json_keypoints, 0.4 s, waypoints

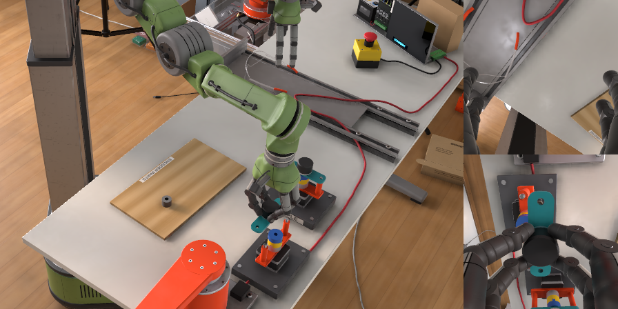R 382 -626 174, -1 1 -100, -77 64 1, 13, tips 20 -14 146, 18 15 146, -18 14 145, -18 -14 145. L 483 -89 227, 0 0 -100, 0 -100 0, 126, tips 18 74 147, 18 -74 147, -18 -74 147, -18 74 147. Base. Camera 135 -1581 1207, 12 73 -67, 99 -10 7
{"right": {"points": [383.1, -627.7, 294.1, 394.8, -636.8, 173.9, 369.4, -615.5, 174.4], "thumb": [19.5, -14.0, 145.6], "index": [18.4, 15.2, 145.7], "middle": [-18.4, 14.2, 145.3], "ring": [-18.4, -14.1, 145.5]}, "left": {"points": [483.4, -89.0, 347.1, 483.3, -161.9, 227.0, 483.2, -15.8, 227.2], "thumb": [18.4, 74.0, 146.6], "index": [18.4, -74.1, 146.5], "middle": [-18.4, -74.1, 146.5], "ring": [-18.4, 74.1, 146.5]}, "base": [0.0, 0.0, 0.000]}

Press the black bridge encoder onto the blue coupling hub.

{"right": {"points": [399.3, -641.1, 268.5, 406.9, -647.6, 148.5, 391.4, -634.9, 148.5], "thumb": [18.4, 7.2, 134.8], "index": [18.4, -16.8, 128.4], "middle": [-18.4, -15.8, 128.9], "ring": [-18.4, 16.3, 129.0]}, "left": {"points": [483.4, -88.9, 346.9, 483.3, -161.9, 226.9, 483.3, -15.8, 227.0]}, "base": [0.1, 0.0, 0.000]}
